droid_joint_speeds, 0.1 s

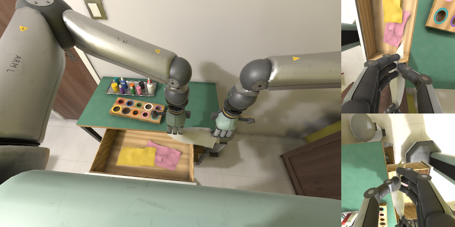R joints 109 41 -115 131 -71 4 -3, 395 -181 973, -1 1 -100, -100 1 1, 1, tips 0 -7 143, 23 5 145, 0 12 147, -23 5 145. L joints 106 12 -109 117 -69 7 13, 396 7 971, -1 -1 -100, 100 -2 -1, 0, tips 0 7 144, 23 -5 145, 0 -11 147, -23 -5 145. Torso joints 777. Base. Head 5 56. Camera 126 5 1492, 55 5 -83, 9 -100 0

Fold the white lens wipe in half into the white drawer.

[-0.01, -0.02, 0.00, -0.26, -0.01, 0.07, -0.23, 1.00, 0.000, 0.000, 0.000, 0.000, 0.000, 0.000, 0.000, 0.000, 0.000, 0.000, 0.000, 0.000, 0.00, 0.00, -0.04, -0.25, 0.00, 0.08, -0.24, 1.00, 0.000, 0.000, 0.000, 0.000, 0.000, 0.000, 0.000, 0.000, 0.000, 0.000, 0.000, 0.000, 0.000, 0.000, 0.000, 0.00, 0.00, 0.00]
